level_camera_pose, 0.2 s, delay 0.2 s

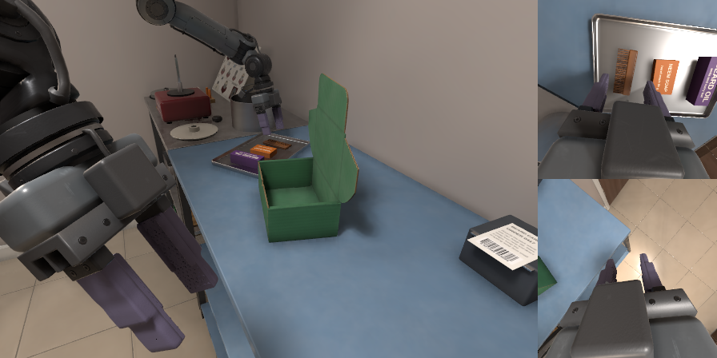R -71 193 160, 50 85 -18, -28 -3 -96, 44. L 9 360 1012, 22 96 -16, -61 1 -79, 64. Base. Camera 425, -1 48 88, 100 2 0
R482548290550585482472497404044 L502590503522596484439501421064 B500500500

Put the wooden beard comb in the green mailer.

L505599502522596484439501421064
